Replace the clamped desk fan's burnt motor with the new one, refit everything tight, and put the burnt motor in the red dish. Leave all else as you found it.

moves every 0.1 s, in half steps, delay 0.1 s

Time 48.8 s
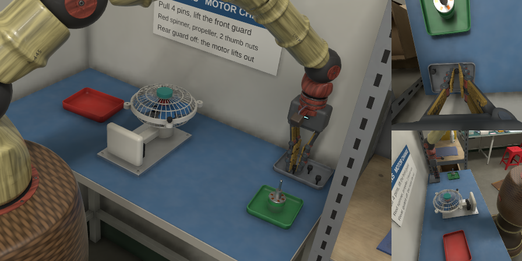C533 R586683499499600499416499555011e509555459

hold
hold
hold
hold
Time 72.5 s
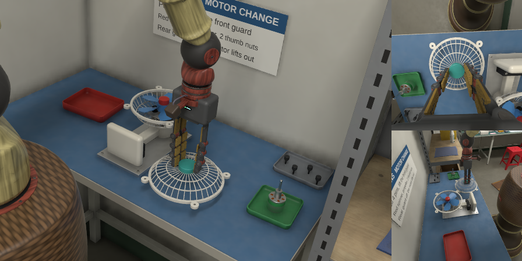C533 R515672475500600499416500555041e467515444

R498526499
hold
hold
hold
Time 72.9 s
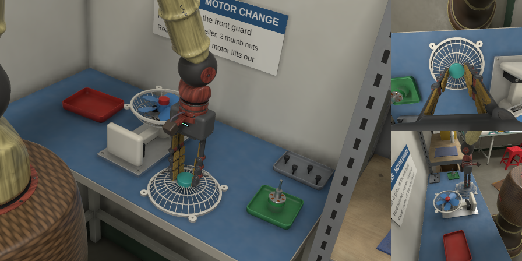C533 R515679475500600500416500555041e471519447

hold
hold
R498498499502500501500
hold
hold
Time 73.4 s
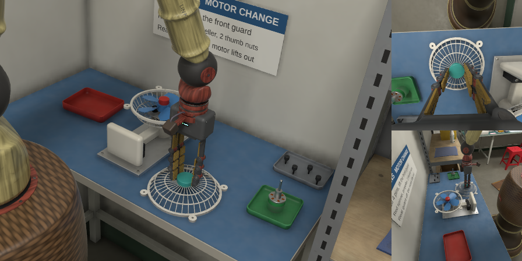C533 R515679475500600500416500555041e472519447

R498498499500500500515
hold
hold
hold
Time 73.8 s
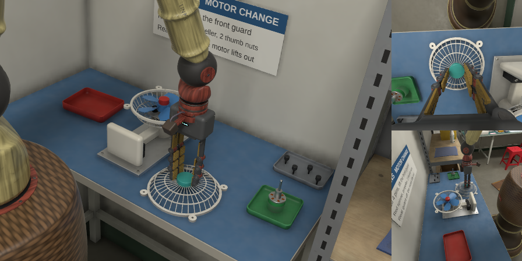C533 R515680475500600500416500555041e472519447

hold
hold
hold
hold
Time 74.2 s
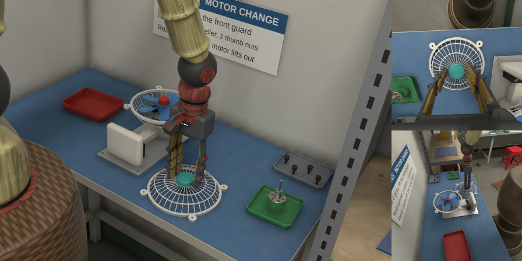C533 R515680475500600500416500555056e472519447

R498494499
R499476502
R497454509500504500481
R488438534500516500500
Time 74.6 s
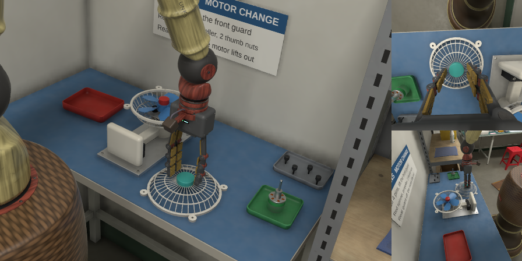C533 R515677475500600500416500555056e471518446

R480436559500528500500
R477436579500534500500
R475442585501536503500
R475450586502538501500
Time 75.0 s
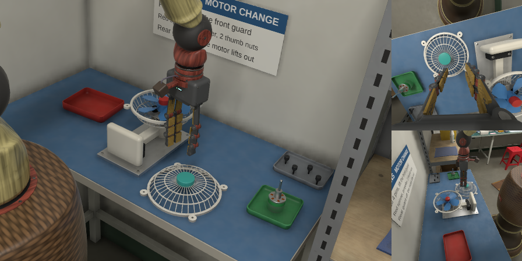C533 R510663489501600500430501571044e462512447

R474458584500538500500
R474466584500538500500
R474474584501538503500
R475478585502538501500
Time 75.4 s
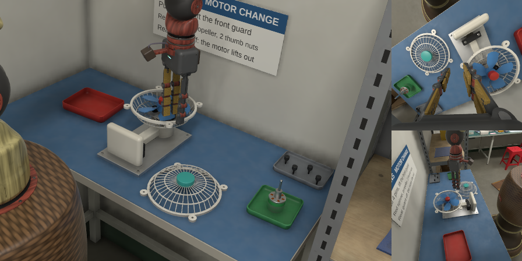C533 R505655508501600499453501588037e456510453

R475480585502538501500
R474482582502538501500
R476488576502536501500
R483500557502526501500
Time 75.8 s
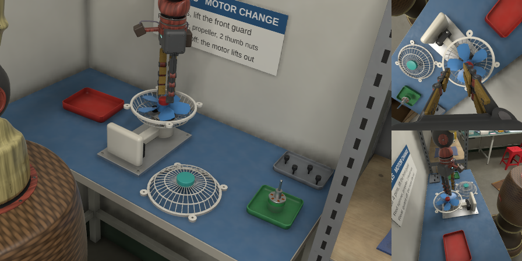C533 R499652527500600499480501598037e454512461

R488510534502516501500
R495508513
R499500502
R499496496502500501500
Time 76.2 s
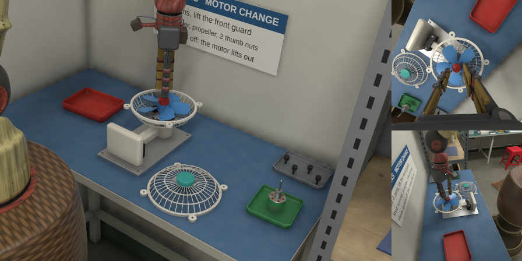C533 R497653534500600499490501600037e454515467

hold
hold
hold
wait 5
R501496496
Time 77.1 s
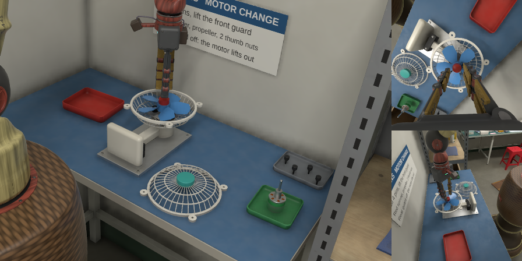C533 R497653534500600500490500600037e455515467

Re507494511
hold
hold
hold
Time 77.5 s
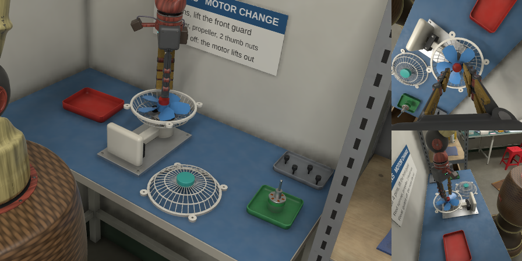C533 R497653533500600500490500600037e455515467

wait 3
R499512497
R499528497
R499532497
R501524498
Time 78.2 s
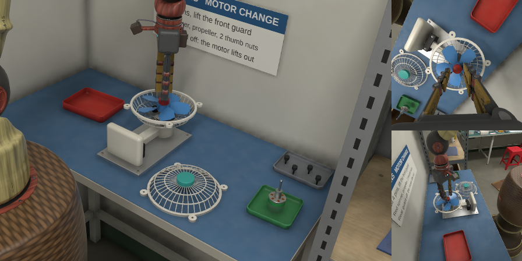C533 R497657533500600500490500600037e456516468

R499512496
R499502496
hold
R499496497500500500463
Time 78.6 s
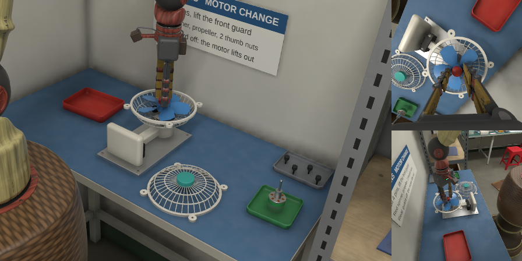C533 R497661533500600500490500600037e457518470

hold
hold
hold
hold
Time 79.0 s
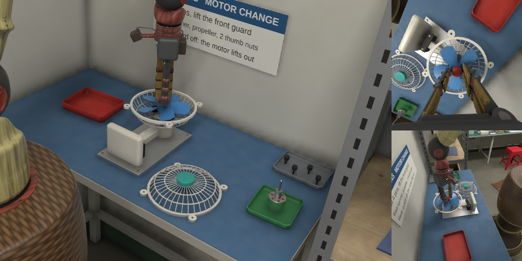C533 R497661534500600500490500600032e457518470

hold
hold
hold
R499496496502494501500
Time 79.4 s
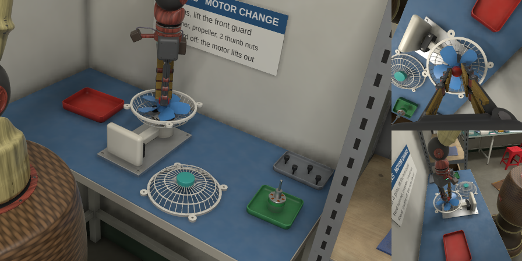C533 R497661534500600500490500600026e457518470

R499496496502456501500
R499496496500412500500
R499496496500392500500
R499496497500396500510
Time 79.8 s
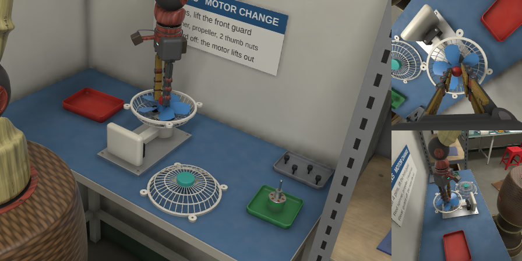C533 R497661534500600500459500591026e457518470

R499496497500436500500
R499496497500476500500
hold
hold
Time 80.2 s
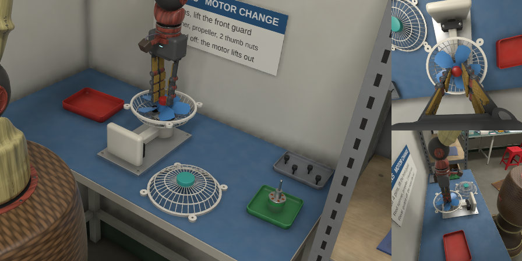C533 R497660533500600500420500561032e457518470

hold
hold
R501494496
R498490495
R486490493
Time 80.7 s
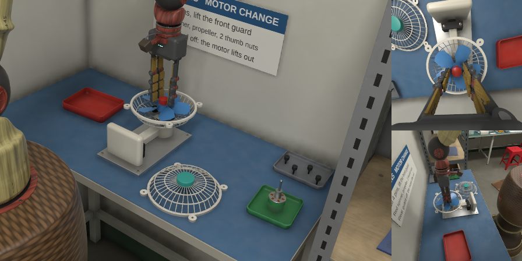C533 R497660533500600500420500561036e457518470

R479494493
R497496509
R520496528
R535496527
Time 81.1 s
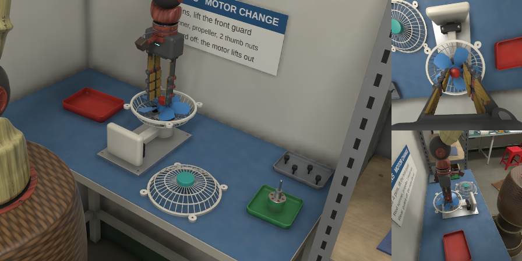C533 R496660534500600500421500561037e455517469

R532498505
R495498458
R459494433
R459492460
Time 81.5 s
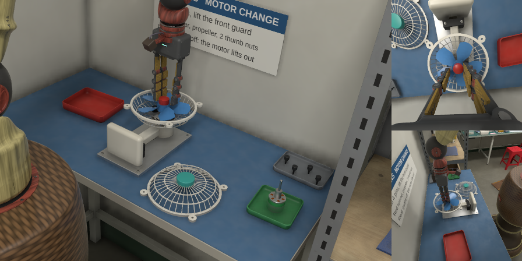C533 R498660532500600500421500561036e457518470

R482494511
R512498544
R531502546
R537500529
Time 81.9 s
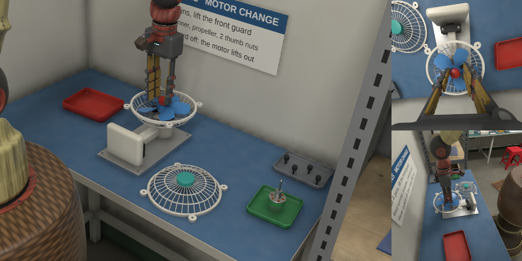C533 R496659534500600500421501561037e455517469

R528498499
R492494455
R458492431
R459494460
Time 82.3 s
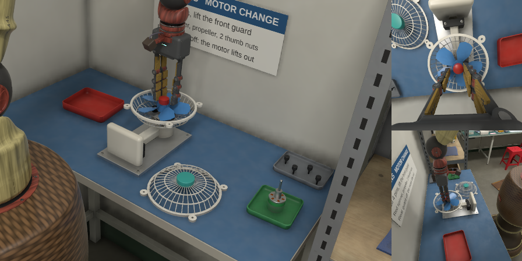C533 R498660532500600500421500561036e457518470

R483496511
R512498544
R529502546
R535500527
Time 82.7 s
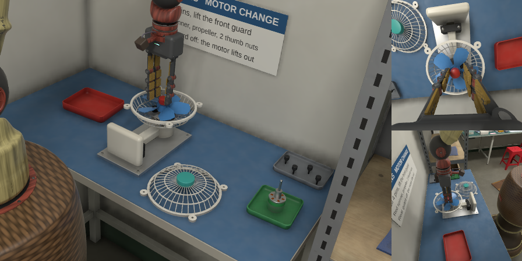C533 R496659534500600500421501561037e455517469

R528498499
R491494457
R457492433
R459494460
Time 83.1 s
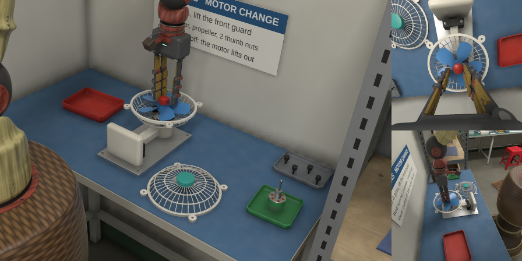C533 R498660532500600500421500561036e457518470

R483494511
R512498544
R529502546
R535500527
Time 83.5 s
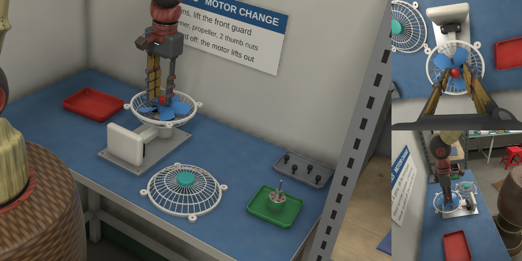C533 R496659534500600500421501561037e455517469

R528498499
R493494458
R457494433
R459494460
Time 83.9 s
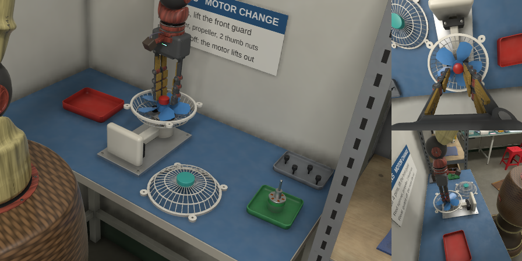C533 R498660533500600500421500561036e457518470

R480496508
R497498527
hold
hold
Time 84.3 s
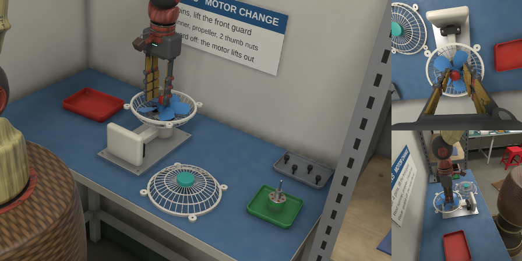C533 R494659532500600499421500561037e455517468

hold
R511498518
R527498532
R536498529
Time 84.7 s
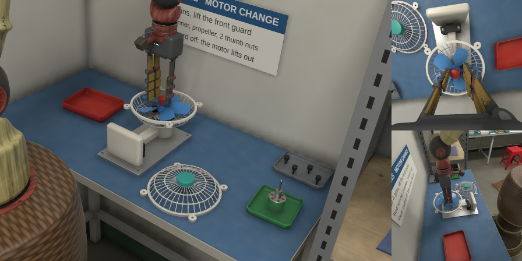C533 R496659534500600499421501561037e455517469

R530498504
R493496458
R459492429
R457492458
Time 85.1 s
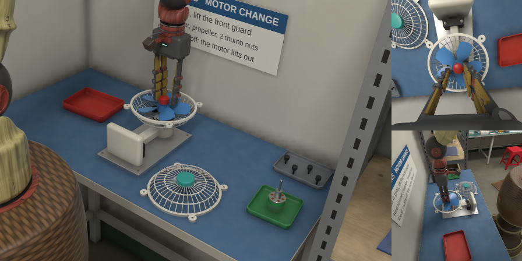C533 R498660532500600500421500561036e457518470

R482494511
R512498544
R531502546
R537500529
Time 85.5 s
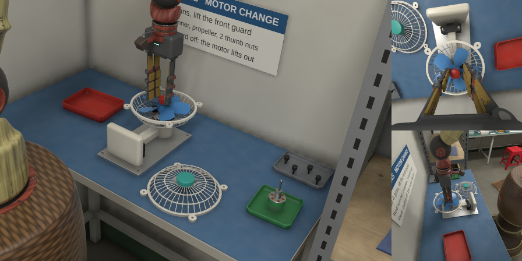C533 R496659534500600500421501561037e455517469

R528498499
R492494455
R458492431
R459494460
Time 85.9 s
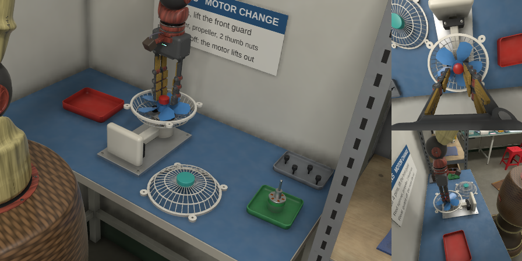C533 R498660532500600500421500561036e457518469

R483494511
R510498544
R529502546
R535500527
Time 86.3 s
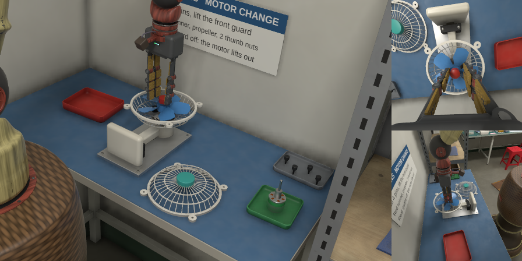C533 R496659534500600500421500561037e455517469

R528500499
R492496455
R458492431
R459492460
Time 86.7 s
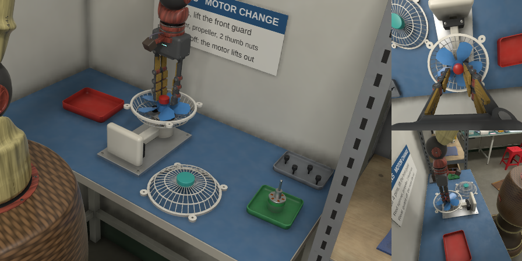C533 R498660532500600500421500561036e457518469

R483494511
R512498544
R529502546
R535500527
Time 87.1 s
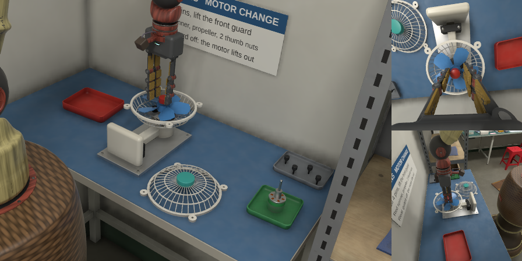C533 R496659534500600500421500561037e455517469

R528498499
R492494455
R458492431
R459494460
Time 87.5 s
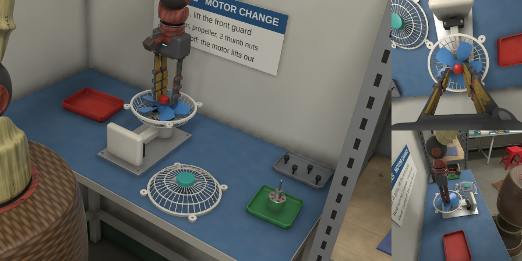C533 R497660532500600500421500561036e457518469

R485496514
R512500546
R529502546
R534498524
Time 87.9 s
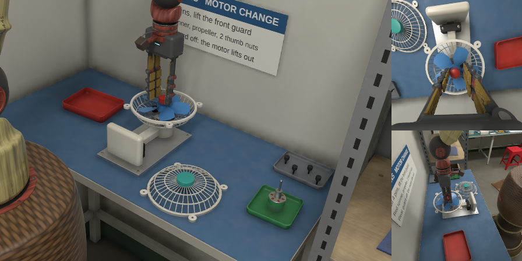C533 R496659535500600500421500561037e455517469

R527498496
R492494455
R458494431
R460494463
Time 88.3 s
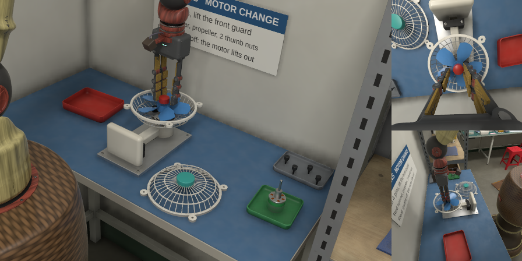C533 R497660532500600500421500561036e457518469

R485496514
R512500544
R527502545
R534498524
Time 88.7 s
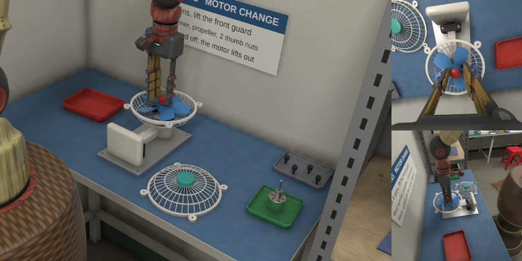C533 R496659535500600500421500561037e455518469

R527496496
R492494455
R459494433
R473494468
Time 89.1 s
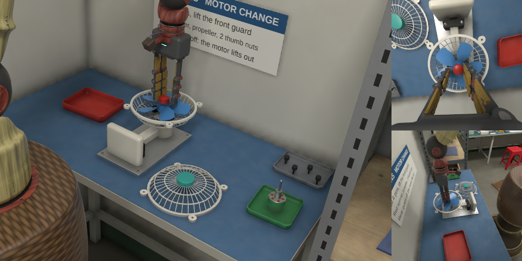C533 R497660532500600500421500561037e457518469

R506496519
R516500533
R507502515
hold
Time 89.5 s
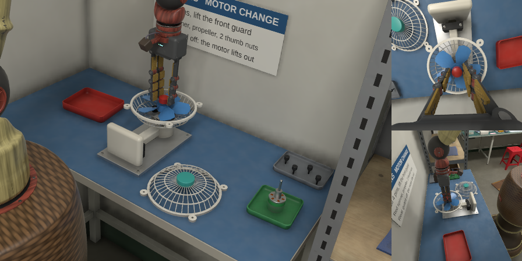C533 R497660534500600500420500561036e456518469

hold
hold
hold
R500498500500500500464
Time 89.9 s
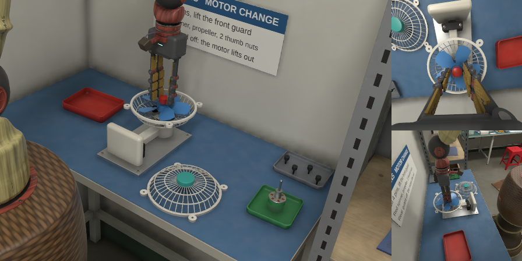C533 R497659533500600500420500561036e456518469

hold
hold
hold
hold
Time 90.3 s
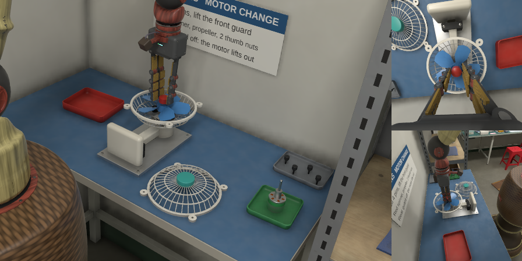C533 R497660534500600500420500561028e456518469

hold
hold
hold
hold
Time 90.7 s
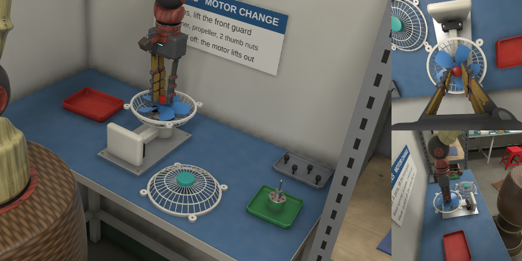C533 R497660533500600500420500561026e456518469

hold
R501494498
R501492498
R501492498502476501500
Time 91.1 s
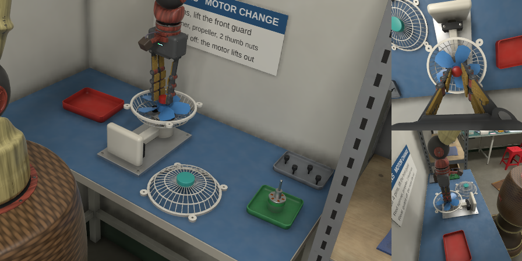C533 R497659533500600500420500561026e456518469

R501494498502432501500
R499496496500402500500
R499496497500392500500
R501496498500390500500
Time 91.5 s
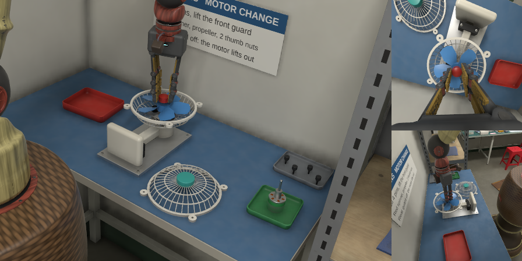C533 R497659533500600500401500512026e456517469

R501496498502390501500
R499496497502392501500
R499496497500392500500
R499496497500414500500
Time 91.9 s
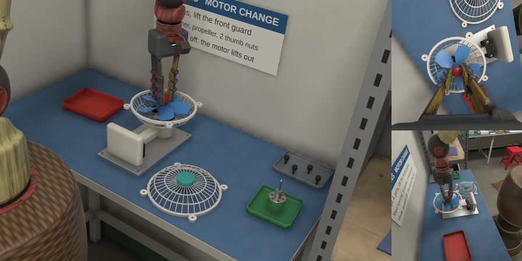C533 R497659533500600500423500436026e456517469

R499496497500458500500
hold
hold
R494480492
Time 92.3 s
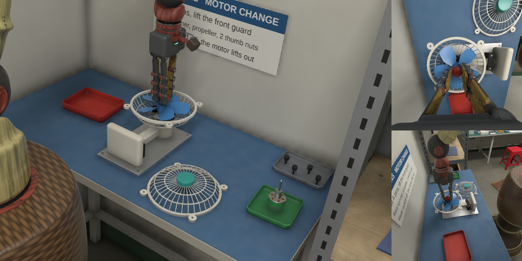C533 R497659534501600500445500417026e456517469

R487464481
R469468454500504500500
R454486429499508502500
R445500414499510502500
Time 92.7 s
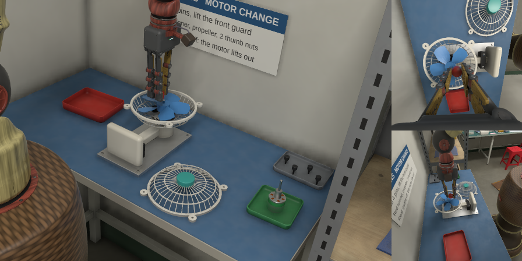C533 R492654527501600500443501418026e452513464

R442506409499510502500
R439508405499510502500
R439508405497510501500
R439506405498510499500
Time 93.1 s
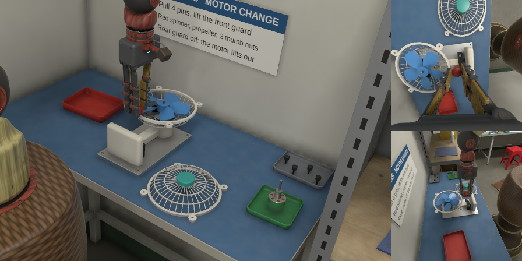C533 R480656508500600501437501422026e445507452

R439506407500510500500
R443508413499508502500
R449514419497508501500
R467530447
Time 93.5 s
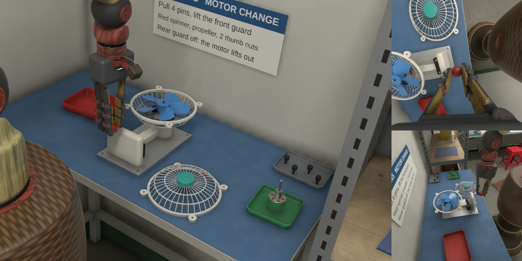C533 R467658489500600501432501427026e437503440

R484550473499502502500
R495570490
R499580496
R499582497
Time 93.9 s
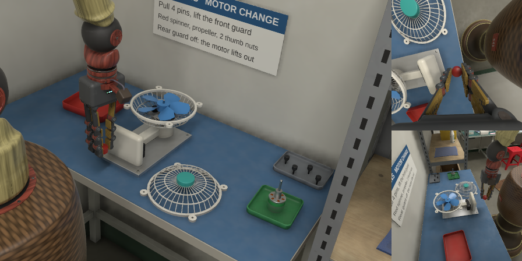C533 R464671484499600500431499428026e440506444

R499578497
R499558496
R499534496
R499514497
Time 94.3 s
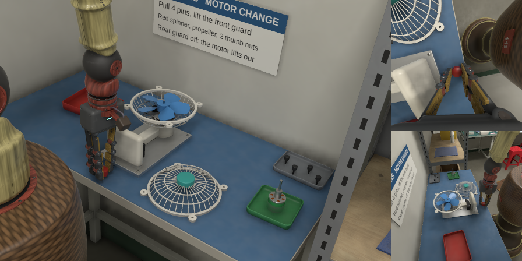C533 R464686483499600500431499428026e448517457

hold
hold
hold
hold
hold
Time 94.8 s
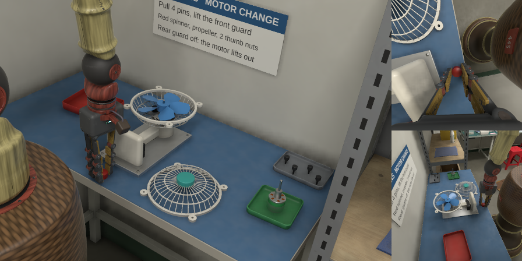C533 R463688484500600500431500428026e448518458

R503498499
hold
Re508496520
Re509496518
hold
